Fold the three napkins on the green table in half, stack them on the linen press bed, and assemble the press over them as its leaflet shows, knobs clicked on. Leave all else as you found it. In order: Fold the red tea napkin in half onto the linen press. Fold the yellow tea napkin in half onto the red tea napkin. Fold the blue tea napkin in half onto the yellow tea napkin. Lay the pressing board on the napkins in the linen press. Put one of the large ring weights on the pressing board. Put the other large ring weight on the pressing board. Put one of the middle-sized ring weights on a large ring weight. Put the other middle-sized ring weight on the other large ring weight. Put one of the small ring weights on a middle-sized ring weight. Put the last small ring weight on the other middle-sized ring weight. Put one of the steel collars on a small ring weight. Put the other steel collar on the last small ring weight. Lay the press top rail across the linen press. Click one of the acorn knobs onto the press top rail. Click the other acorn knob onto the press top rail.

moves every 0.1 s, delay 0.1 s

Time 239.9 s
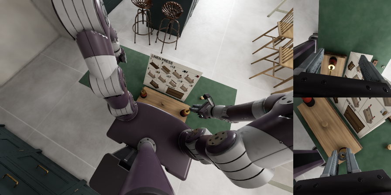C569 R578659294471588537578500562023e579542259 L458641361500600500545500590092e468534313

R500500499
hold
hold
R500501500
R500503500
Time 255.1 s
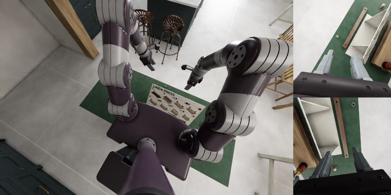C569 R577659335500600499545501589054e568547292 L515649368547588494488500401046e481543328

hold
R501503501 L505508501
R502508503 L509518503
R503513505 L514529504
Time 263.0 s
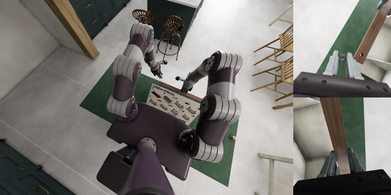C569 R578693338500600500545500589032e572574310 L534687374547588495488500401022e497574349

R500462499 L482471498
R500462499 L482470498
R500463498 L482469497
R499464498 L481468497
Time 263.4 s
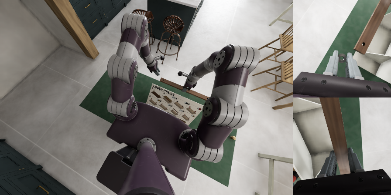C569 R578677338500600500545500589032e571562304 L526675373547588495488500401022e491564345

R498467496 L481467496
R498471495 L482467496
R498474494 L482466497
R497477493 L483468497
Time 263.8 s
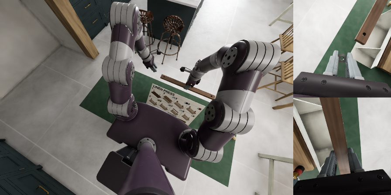C569 R578664337500600500545500589032e569552297 L519661372547588495488501401022e485553339

R497481494 L486473497
R498487496 L491481497
R500493497 L496490498
hold
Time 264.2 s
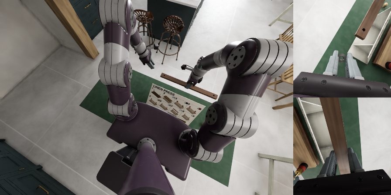C569 R577658335500600500545500589032e568547292 L514652372547588495488500401022e481546333

hold
hold
hold
L499499498 B495496500
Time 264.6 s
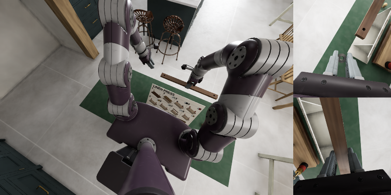C569 R577658335500600500545500589032e568547292 L514651372547588494488500401022e480546332

B487488500
B477479501
B468471501
B460464501
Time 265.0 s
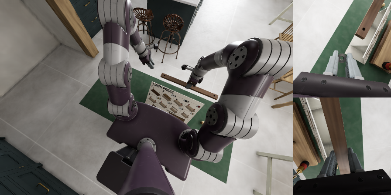C569 R577658333500600499545500589032e568546291 L514652370547588494488499401022e480545332

B455460501
B452457501
B451456501
R499500502 B451456502
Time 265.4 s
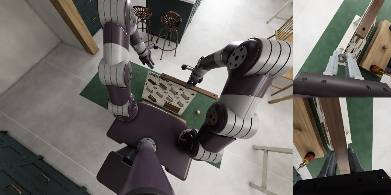C569 R577658335500600500545500589032e567547295 L514651372547588494488500401022e479545336

B454459502
B459463501
B465469501
B475477500
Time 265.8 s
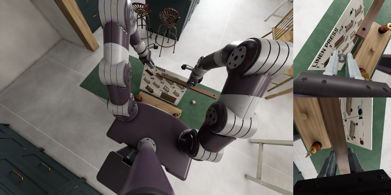C568 R577658336500600500545500589032e567547296 L514651373547588495488500401022e479546336

B484486500
B494494500
hold
hold
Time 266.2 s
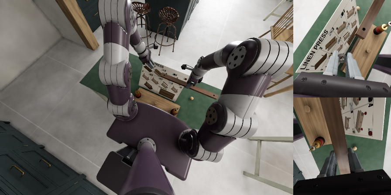C568 R577658336500600500545500589032e567547293 L513651373547588495488500401022e480546334

hold
hold
hold
hold
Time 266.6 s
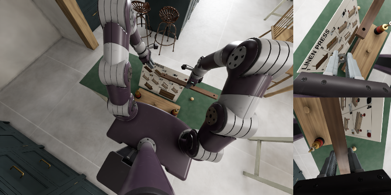C569 R577658335500600500545500589032e568547291 L514652372547588494488500401022e480546332

hold
hold
hold
hold
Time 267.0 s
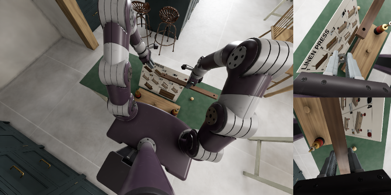C569 R577658335500600500545500589032e568547292 L514652372547588494488500401022e480546332

R500501498 L500501498
R500508498e500509500 L500508498e500509501
R500516499e500518500 L500516499e500518500
R500523499e500524501 L500523499e500524501
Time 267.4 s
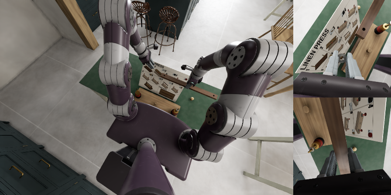C569 R577658335500600500545500589032e568546292 L514652372547588494488500401022e480545333

R500526499e501525503 L500526499e501525503
R500525498e501524502 L500526498e501525503
R500521498e500522500 L500521498e500523500
R500520498e500522500 L500520498e500522500
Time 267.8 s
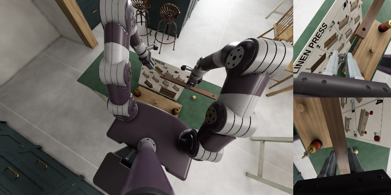C569 R577660335500600500545500589032e568547293 L514653372547588494488500401022e480546334

R500518498e500521499 L500518498e500521499
R500511499e500516497 L500512499e500517497
hold
hold
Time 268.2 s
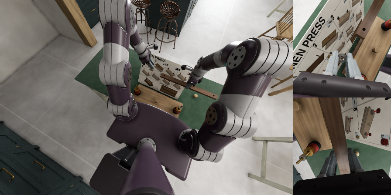C569 R577658335500600500545500589032e568546292 L514652372547588494488500401022e480545333

hold
hold
hold
L495500493
L488500487
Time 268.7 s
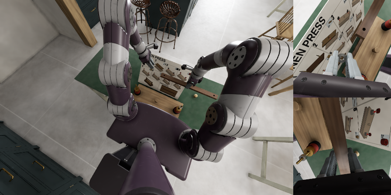C569 R577658335500600500545500589032e568547292 L514652372547588494488500401022e480546333

L481501480
L476501476
R500499499 L474501474
L475502474
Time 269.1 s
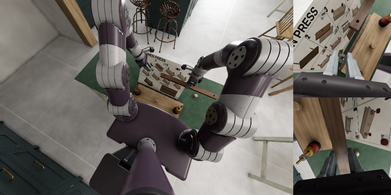C569 R577658335500600500545500589032e568547292 L506652365547588495488501401022e476544329

L475504474
L476505474
L476506473
L477508472
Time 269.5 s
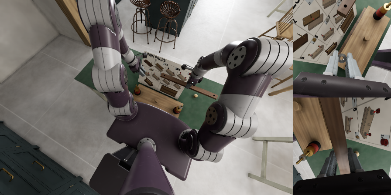C569 R577658335500600500545500589032e568547292 L496654355548588495488500401022e471542325

L477509472
L479509474
L483508479
L489506484
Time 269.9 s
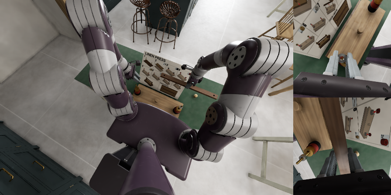C569 R577658335500600500545500589032e568547292 L487657344548588495488500401022e465542322

L494503491
hold
hold
hold
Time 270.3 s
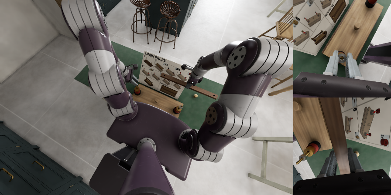C569 R577658335500600500545500589032e568547292 L484659340547588494488500401022e462543322

hold
L499500498
L498501497
L498502497
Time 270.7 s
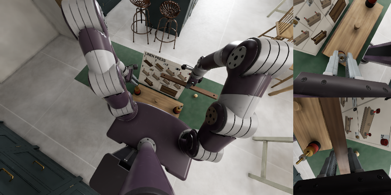C569 R577658335500600500545500589032e568547292 L483659340547588494488500401022e462543322

L499503498
L500504499
L500504499
L500504499
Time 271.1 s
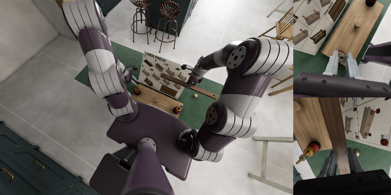C569 R577658335500600500545500589032e568547292 L483661340547588494488500401022e462544323

L500504499
L501503498
L501503498
L500504499
